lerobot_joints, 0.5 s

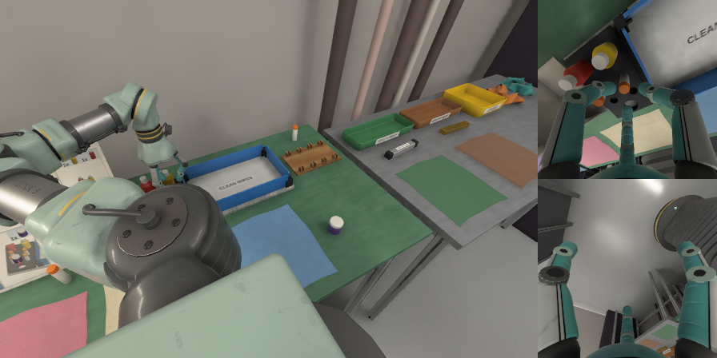R joints 106 7 70 109 24 125 -76, 264 -536 341, 0 0 -100, 0 100 0, 142, tips 0 -82 147, 71 41 147, -71 41 147. L joints 100 134 -100 105 -132 109 -65, 40 652 112, -1 -3 -100, 100 -2 0, 38, tips 0 27 147, 23 -14 147, -23 -13 146. Torso joints 430. Base. Head 62 45. Camera 61 73 618, 33 62 -71, 88 -47 0
{"right_j1.pos": 106.4, "right_j2.pos": 7.4, "right_j3.pos": 70.2, "right_j4.pos": 109.4, "right_j5.pos": 24.5, "right_j6.pos": 125.2, "right_j7.pos": -75.6, "right_grip.pos": 100, "right_thumb_x.pos": 0.0, "right_thumb_y.pos": -81.8, "right_thumb_z.pos": 146.7, "right_index_x.pos": 70.7, "right_index_y.pos": 40.8, "right_index_z.pos": 146.7, "right_middle_x.pos": -70.7, "right_middle_y.pos": 40.8, "right_middle_z.pos": 146.7, "left_j1.pos": 100.2, "left_j2.pos": 134.4, "left_j3.pos": -100.4, "left_j4.pos": 105.2, "left_j5.pos": -131.7, "left_j6.pos": 109.3, "left_j7.pos": -65.1, "left_grip.pos": 27, "left_thumb_x.pos": 0.0, "left_thumb_y.pos": 26.9, "left_thumb_z.pos": 146.5, "left_index_x.pos": 23.4, "left_index_y.pos": -13.7, "left_index_z.pos": 146.8, "left_middle_x.pos": -22.9, "left_middle_y.pos": -13.4, "left_middle_z.pos": 146.4, "t1.pos": 429.9, "forward.pos": 0.0, "left.pos": 0.0, "turn_left.pos": 0.0, "pan.pos": 61.9, "tilt.pos": 44.9}

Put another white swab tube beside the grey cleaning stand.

{"right_j1.pos": 106.6, "right_j2.pos": 7.4, "right_j3.pos": 70.1, "right_j4.pos": 109.3, "right_j5.pos": 24.3, "right_j6.pos": 125.2, "right_j7.pos": -75.6, "right_grip.pos": 100, "right_thumb_x.pos": 0.0, "right_thumb_y.pos": -81.8, "right_thumb_z.pos": 146.7, "right_index_x.pos": 70.7, "right_index_y.pos": 40.8, "right_index_z.pos": 146.8, "right_middle_x.pos": -70.7, "right_middle_y.pos": 40.8, "right_middle_z.pos": 146.8, "left_j1.pos": 102.9, "left_j2.pos": 120.5, "left_j3.pos": -101.3, "left_j4.pos": 102.5, "left_j5.pos": -132.8, "left_j6.pos": 111.4, "left_j7.pos": -61.1, "left_grip.pos": 27, "left_thumb_x.pos": 0.0, "left_thumb_y.pos": 26.5, "left_thumb_z.pos": 146.5, "left_index_x.pos": 23.5, "left_index_y.pos": -14.1, "left_index_z.pos": 146.8, "left_middle_x.pos": -23.5, "left_middle_y.pos": -13.5, "left_middle_z.pos": 146.3, "t1.pos": 429.1, "forward.pos": 0.1, "left.pos": 0.0, "turn_left.pos": 0.0, "pan.pos": 61.9, "tilt.pos": 44.9}
